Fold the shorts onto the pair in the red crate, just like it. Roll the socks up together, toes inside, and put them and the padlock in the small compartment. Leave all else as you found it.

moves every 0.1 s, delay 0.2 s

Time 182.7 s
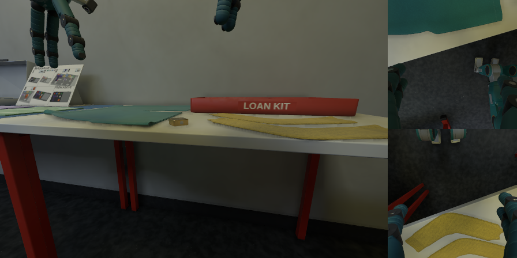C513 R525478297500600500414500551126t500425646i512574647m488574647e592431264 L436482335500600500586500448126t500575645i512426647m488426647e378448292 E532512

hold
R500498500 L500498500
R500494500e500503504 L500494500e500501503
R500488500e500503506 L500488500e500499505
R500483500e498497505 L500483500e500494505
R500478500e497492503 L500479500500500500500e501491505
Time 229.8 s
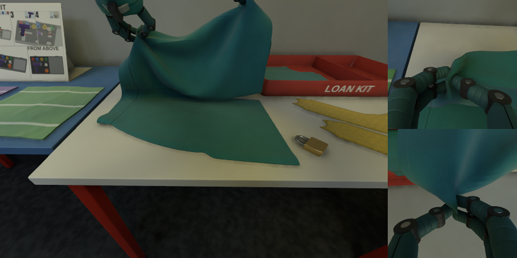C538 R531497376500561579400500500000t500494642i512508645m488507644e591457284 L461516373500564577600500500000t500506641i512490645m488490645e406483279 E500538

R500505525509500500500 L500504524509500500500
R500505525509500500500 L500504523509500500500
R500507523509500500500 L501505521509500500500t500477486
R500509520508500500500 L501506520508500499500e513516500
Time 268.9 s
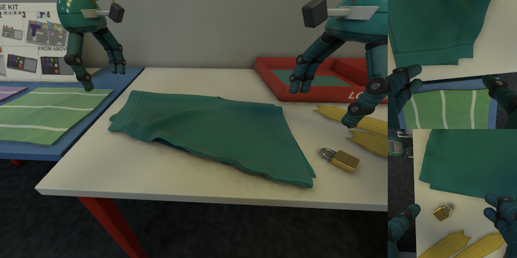C538 R554533311500600500487500599092t500445645i512554647m488554647e615484268 L446533343500600500482500402087t500553646i512449647m488448647e412492279 E500538

R513500482499502500500 L515500489499502500500 B514507510
R514500481500502500500 L516499488500502500500 B514507510
R514500480500502500500 L517499487500502500500 B515508510
R513500481500502500500 L517500488500502500500 B515508510
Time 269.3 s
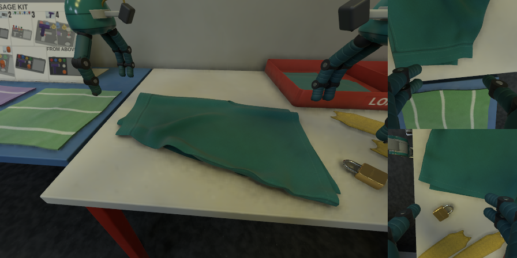C538 R560533303500600500490500599092t500445645i512554647m488554647e622481261 L453533338500600500479500402087t500553646i512449647m488448647e412494279 E500538

R513500482500502500500 L516501488 B515507510
R513501481499502500500 L515500488499502500500 B514507510
R513500481500502500500 L515499488 B514507510
R512500482500502500500 L515499488500502500500 B513507509
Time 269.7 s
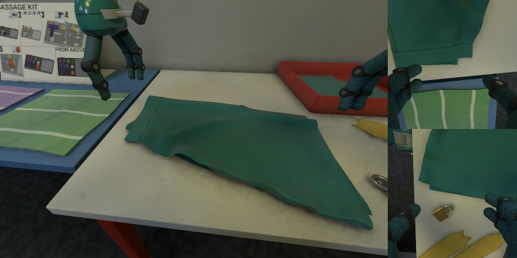C538 R567533295500600500493500600092t500445645i512554647m488554647e629478253 L460533333500600500476500403087t500553646i512449647m488448647e414496279 E500538

R511500483 L513500489500502500500 B512506508
R510500484499501500500 L512500490 B512506508
R510500485500502500500 L512500490500501500500 B511506508
R509500487 L511500491500502500500 B510505507
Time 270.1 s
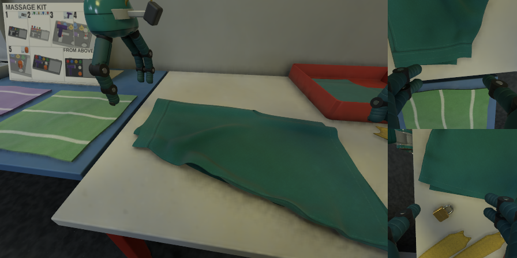C538 R572533287500600500496500600092t500445645i512554647m488554647e634474245 L466533328500600500473500404087t500553646i512449647m488448647e416498279 E500538

R507500488500501500500 L509500492 B509504506
R506500489 L508500493500501500500 B508504505
R506500491 L507500494 B506503504
R504500493500501500500 L505500495 B505502504
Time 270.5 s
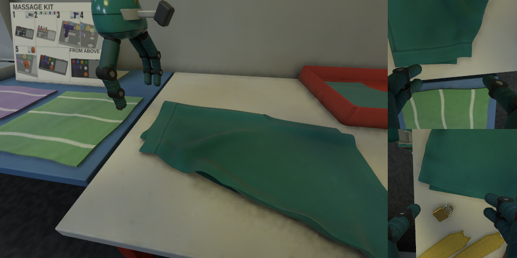C538 R576533281500600500498500600092t500445645i512554647m488554647e637470238 L471533325500600500471500404087t500553646i512449647m488448647e418499279 E500538

R504500494 L504500496 B504502503
R503500496 L503500498499501500500
B501501501
L501499499
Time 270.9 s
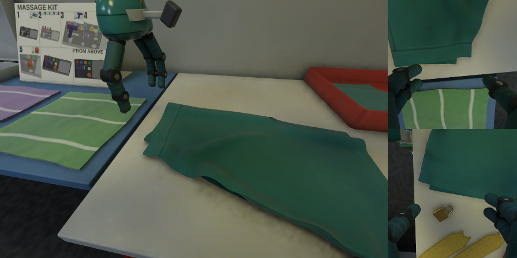C538 R578533278500600500499500600092t500445645i512554647m488554647e638467234 L474533322500600500471500404087t500553646i512449647m488448647e419500279 E500538

hold
hold
R500504500500499500500 L500504502500501500500
R500509499t500501500i500499500m500499500 L500509504e498496501
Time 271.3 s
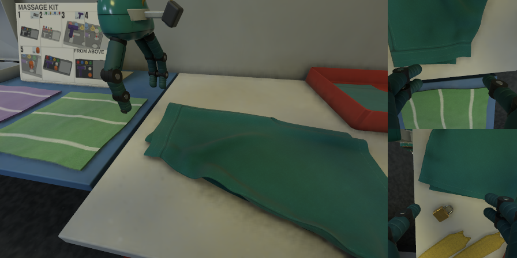C538 R578533277500600500499500600092t500445645i512554647m488554647e638466234 L474533322500600499470499405087t500553646i512449647m488448647e420500279 E500538

R500515499500498500500 L501514507500502500500e497493502
R500519500500497500500t500501500i500501500m500501500 L501517509500503500500t500499500m500501500e498493502
R499523500500496500500t500505500i500498500m500498500 L501521511500503500500e501498501
R499524499500496500500t500502500 L501523512501503500500
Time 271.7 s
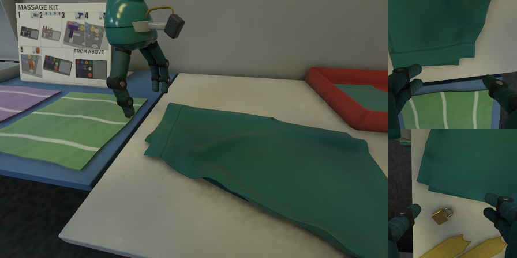C538 R578538277500600500496500600091t500445645i512553647m488553647e638469234 L474537324500600499468499405087t500553646i512449647m488448647e419498280 E500538

R500524499500496500500t500505501i500496500m500496500 L501523512501504499500
R499524499500496500500t500500501i500498500m500498500 L501523512500504499500m500501500
R499523499500497500500t500503500i500497500m500497500 L501522512500503500500i500501500
R500521499500497500500t500499500i500499500m500499500 L501520511501503500500
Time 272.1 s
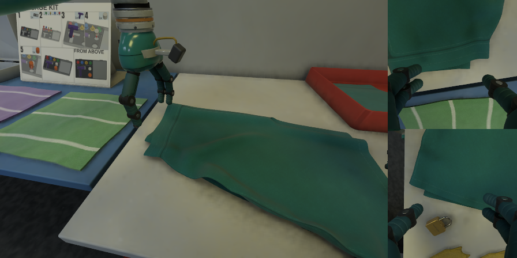C538 R578549277500600500490500600085t500449646i512551647m488551647e638475235 L474547330500600500463500407086t500552646i512449647m488449646e420499280 E500538

R500516500500497500500t500501500i500497500m500498500 L501515508
R499511500t500498500i500501500m500501500 L501510505500502500500
R500505500500499500500 L500505503
R500501500
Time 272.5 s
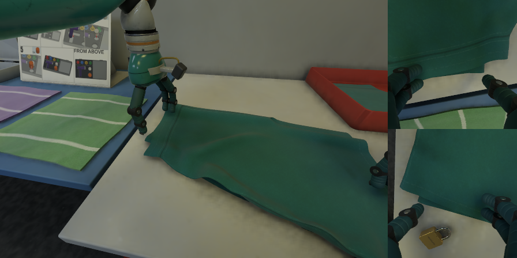C538 R578557276500600500486500599083t500450646i512549647m488549647e637480235 L475555334500600500459500409086t500552646i512449647m488450646e424501280 E500538

hold
hold
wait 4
R500501499 L500502500
R500503499501500500500 L501504500501500500500
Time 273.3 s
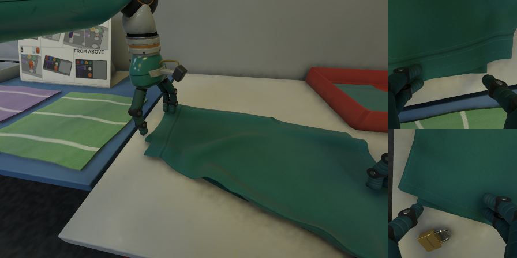C538 R578557276500600500485500599085t500449646i512550647m488550647e637481235 L475556334500600500458500409086t500552646i512449647m488450646e425501280 E500538

R500506499 L501506499501500499500
R501508499501500500500 L501507499501500499500
R501508500 L501508500
R500508500501500501500 L502508500501500499500
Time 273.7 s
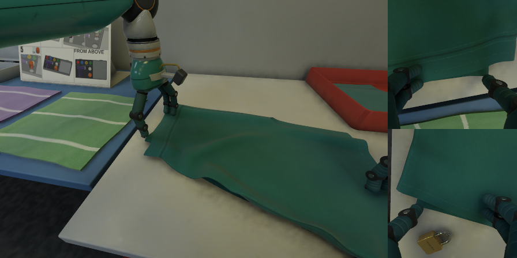C538 R578559276500600501485499599085t500449646i512550647m488550647e637482235 L475558334500600501458501409086t500552646i512449647m488450646e425502279 E500538

R500506500 L501507499
R501505499501500500500 L500505499501500500500
L500504500
hold
